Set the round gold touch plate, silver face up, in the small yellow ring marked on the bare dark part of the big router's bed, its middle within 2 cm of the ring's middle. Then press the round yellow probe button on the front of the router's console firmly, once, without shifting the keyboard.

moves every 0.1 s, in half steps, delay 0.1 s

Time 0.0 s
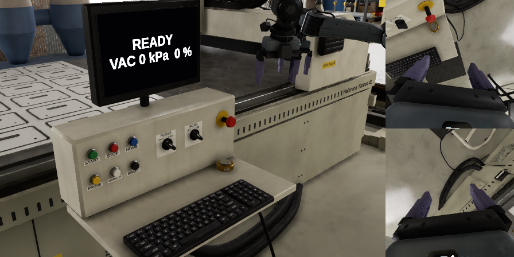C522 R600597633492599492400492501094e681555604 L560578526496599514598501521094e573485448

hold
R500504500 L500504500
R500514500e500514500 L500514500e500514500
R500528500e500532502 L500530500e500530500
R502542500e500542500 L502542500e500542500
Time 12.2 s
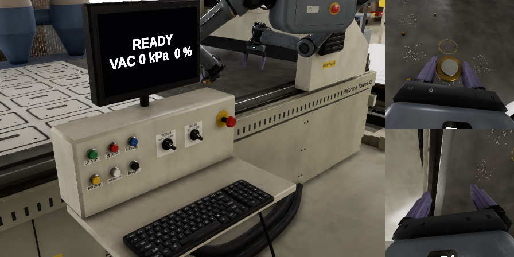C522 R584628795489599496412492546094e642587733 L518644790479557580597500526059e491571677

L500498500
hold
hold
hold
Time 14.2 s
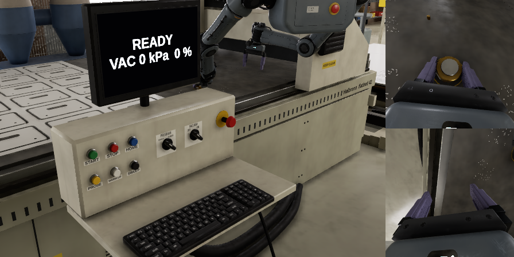C522 R584628795489599496412492546094e642587733 L507661822478554581597500526059e515580704

hold
hold
L500498500
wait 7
L500500500500500500511
hold
hold
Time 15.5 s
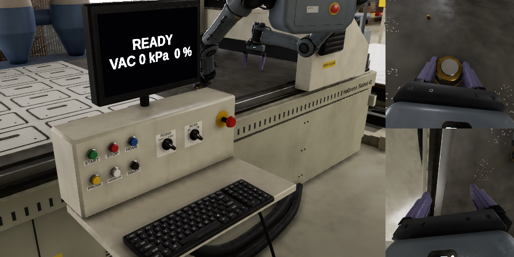C522 R584628795489599496412492546094e642587733 L507661822479554581597500525059e514580704

hold
hold
hold
L500498498500500500510
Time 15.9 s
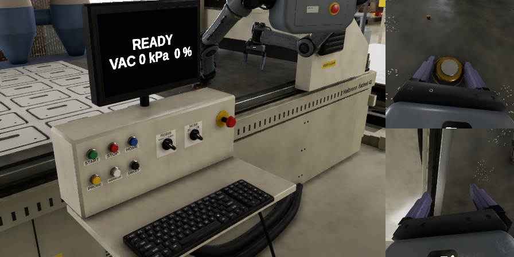C522 R584628795489599496412492546094e642587733 L507661823479554581597500526070e514580704

L502484492
L504468483
L505454470
L512446458
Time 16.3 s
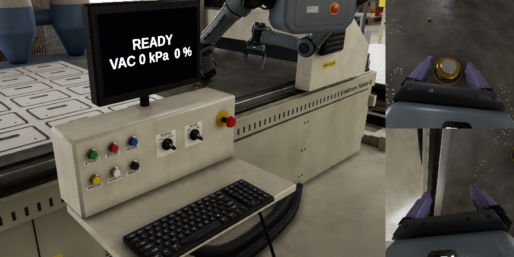C522 R584628795489599496412492546094e642587733 L508656820478554581597500526080e510579701

L525448440
L539458427498500500460
L548470421496500499460
L556480421498500500460
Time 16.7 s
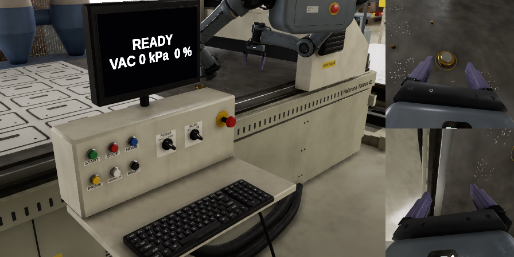C522 R583628795489599496412492546094e642587733 L514646806478555580597500526080e498575688

L559486420498500500500
L561486420496500499500
L558484422496500499460
L556486423496500499460
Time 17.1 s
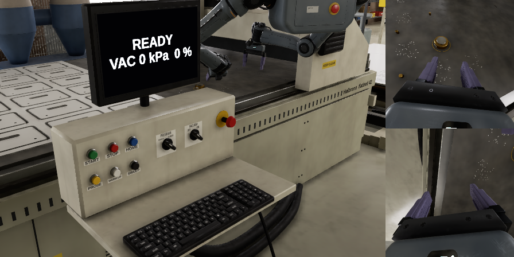C522 R584628795489599496412492546094e642587733 L528642788479558579597500526049e493573678

L552486430498500500460
L543488441498498500473
L534492455
L525494467498500500500
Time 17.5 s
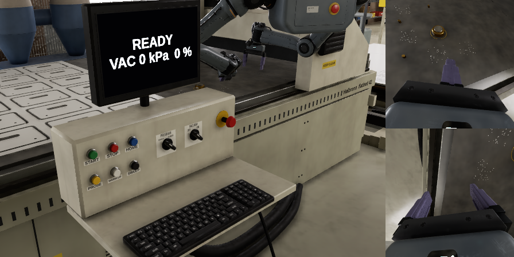C522 R584628795489599496412492546094e642587733 L538639773479559578596500527000e492574673

L513498482
hold
L500500502
hold
hold
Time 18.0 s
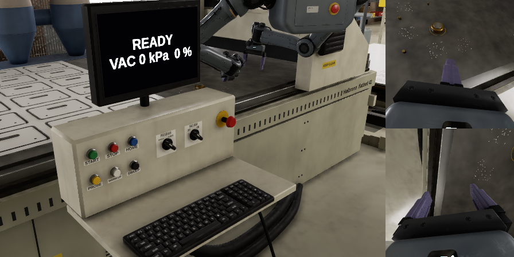C522 R584628795489599496412492546094e642587733 L541638770479560577596500526000e493574672

hold
B498499500
B493498499
B485496497
B477493496
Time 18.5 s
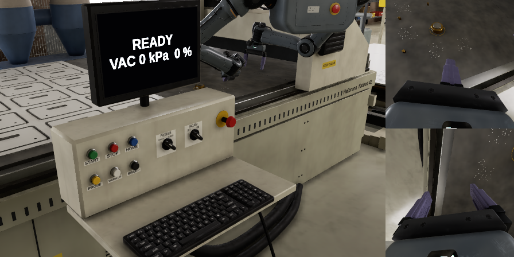C522 R585628794489599497412492546094e643587732 L542638769479560577597500526000e494574671

B470490495
B463489494
B457487493
B452485492
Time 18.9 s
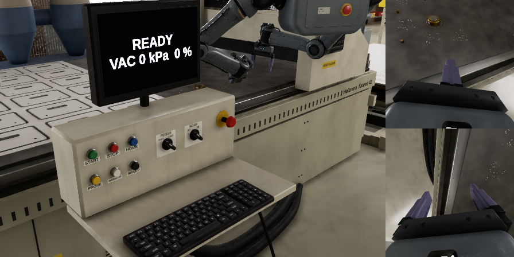C522 R595628782489599497413492548094e651587720 L552638757480560578597500524000e501574662

B447484491
B443483490
B439482490
B436481490
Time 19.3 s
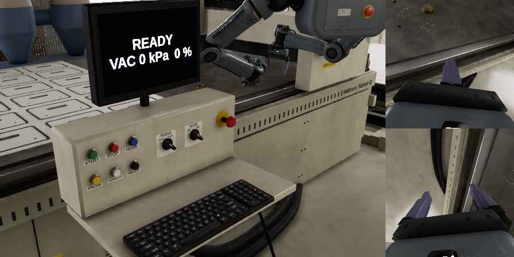C522 R611628760489599497414492550094e665587698 L567638737482560578598500522000e513574644

B435480489
B434480489
B434480489
B435480489
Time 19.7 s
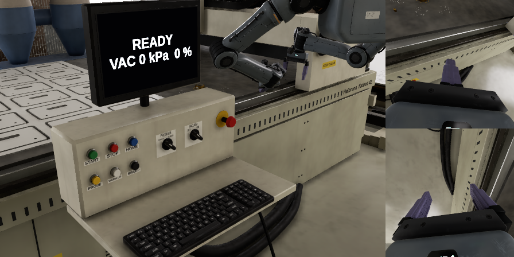C522 R631628734489599497416492553094e682587671 L586638712485560579598500518000e528574622

B436481489
B438482490
B442483491
B447484491
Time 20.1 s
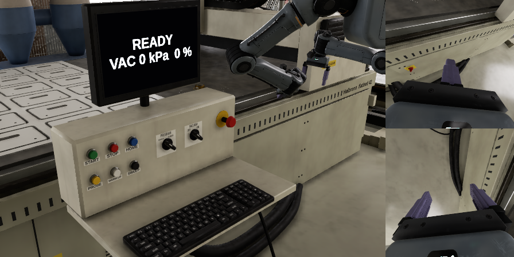C522 R648628708489599498418492556094e697587643 L602638688488560579599500515000e542574599

B451485492
B456486493
B462488494
B469491494
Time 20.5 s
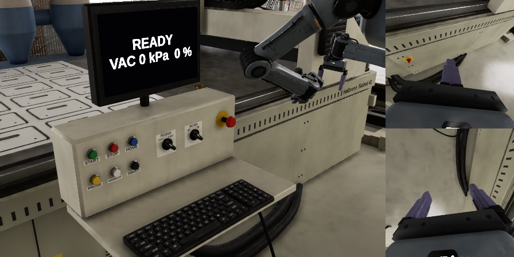C522 R660628688489599498419492558094e709587621 L615638669490560579599500513000e553574581

B476493496
B484495497
B491497498
B495500502
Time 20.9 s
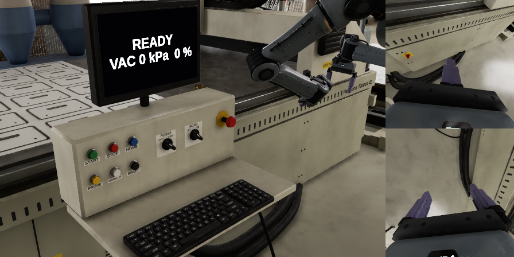C522 R666628679489599498420492559094e714587610 L620638660491560579599500512000e558574572

B492505511
B483512524
L496502493500500500500 B471518539
B461523551
